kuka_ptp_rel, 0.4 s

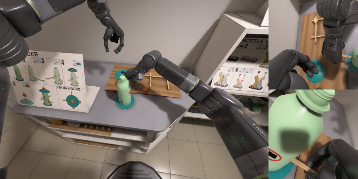R joints 77 15 -65 75 75 -68 -17, 570 37 52, -1 -1 -100, 36 93 -1, 6, tips 15 37 124, 23 58 126, 7 58 125, -10 42 57, -22 41 52. L joints 122 16 -107 49 123 -84 -31, 610 124 259, -16 30 -94, -44 83 34, 28, tips 15 -25 125, 23 -68 125, 7 -69 126, -10 -40 66, -21 -39 60. Torso joints 205. Base. Camera 144 3 506, 66 2 -75, 3 -100 0

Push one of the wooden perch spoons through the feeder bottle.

R: PTP_REL {A1 -0.21, A2 0.22, A3 -0.15, A4 1.34, A5 -0.49, A6 -0.06, A7 1.17}
R: GRIP(0.0)
